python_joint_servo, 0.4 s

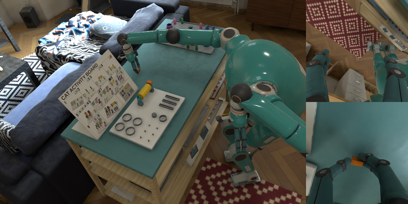R joints 110 52 -53 36 78 -109 98, 653 -344 837, -17 4 -98, 0 -100 -4, 22, tips 0 -23 145, 12 10 147, -12 21 147. L joints 136 132 -62 136 -48 114 -47, 241 378 1007, 0 0 -100, 0 -100 0, 126, tips 0 75 145, 12 -74 147, -12 -74 147. Torso joints 331. Base. Camera 495 1008 1923, 5 -69 -72, -99 8 -14
right.servo_j([1.912, 0.909, -0.926, 0.624, 1.367, -1.894, 1.702])
right.gripper.move(0.022)
right.move_thumb(0.000, -0.023, 0.145)
right.move_index(0.012, 0.010, 0.147)
right.move_middle(-0.012, 0.021, 0.147)
left.servo_j([2.374, 2.301, -1.078, 2.371, -0.837, 1.990, -0.812])
left.gripper.move(0.126)
left.move_thumb(0.000, 0.075, 0.145)
left.move_index(0.012, -0.074, 0.147)
left.move_middle(-0.012, -0.074, 0.147)
torso.move(0.331)
base.move(0.000, 0.000, 0.000)

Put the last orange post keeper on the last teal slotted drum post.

right.servo_j([1.923, 0.908, -0.925, 0.617, 1.364, -1.903, 1.699])
right.gripper.move(0.009)
right.move_thumb(0.000, -0.018, 0.144)
right.move_index(0.012, 0.004, 0.145)
right.move_middle(-0.012, 0.015, 0.146)
